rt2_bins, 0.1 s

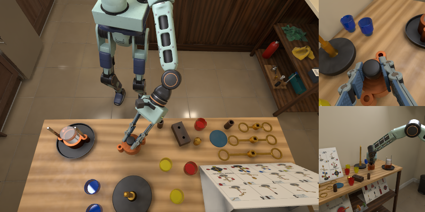R 710 264 113, 66 -38 -65, -50 -87 1, 32. Camera 900 365 774, -48 -3 -88, -18 98 7

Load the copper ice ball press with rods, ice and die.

0 129 123 142 128 128 127 254
